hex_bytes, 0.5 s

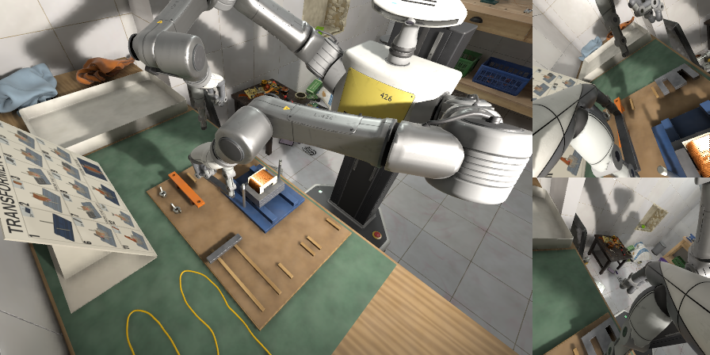R -149 422 634, -1 100 0, 26 0 96, 103, tips 9 -9 133, 26 111 135, 7 111 135, -11 44 71. L -112 482 429, -1 100 1, 80 2 -60, 64, tips 10 5 134, 17 -102 135, 7 -48 68, -11 -47 60. Base. Camera 602, 2 74 68, 100 -3 0

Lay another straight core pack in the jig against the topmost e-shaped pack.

80080080080080080000080080080080080080080080080080080080091B8516807FE7F53FA88A800800800800800800800800800800800800800800800
